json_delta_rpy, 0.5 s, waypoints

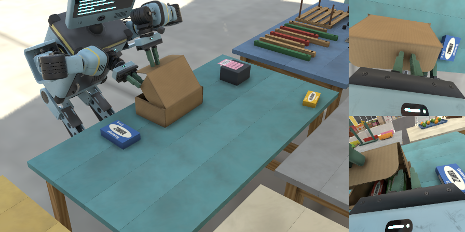R 540 -93 162, 96 -1 -29, -1 -100 0, 18. L 544 -2 228, 36 -3 -93, -10 -100 -1, 18. Base. Camera 1654 -1156 990, -55 63 -54, 76 65 -1

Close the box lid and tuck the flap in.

{"right": {"position": {"x": 10.8, "y": -49.9, "z": 13.1}, "rotation": {"roll": -0.7, "pitch": 22.5, "yaw": 16.3}}, "left": {"position": {"x": -11.5, "y": 0.6, "z": -11.9}, "rotation": {"roll": 0.1, "pitch": 0.0, "yaw": -1.0}}, "base": {"forward": 0.0, "left": -0.1, "turn_left": 0.0}}
